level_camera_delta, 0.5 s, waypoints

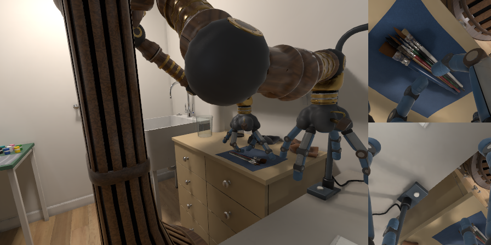R 381 247 515, 0 100 0, -50 0 87, 195, tips 0 -110 179, 109 0 179, 0 109 179, -110 0 179. L 262 308 822, 0 100 -1, -89 0 -45, 16, tips 0 18 163, 146 0 158, 0 -18 163, -146 0 157. Base. Camera 494, -1 18 98, 100 7 0

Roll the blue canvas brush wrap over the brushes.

R500500500500500500500t500500500r500500500 L482459512500500500499t500500500i500500500m500500499r501500500
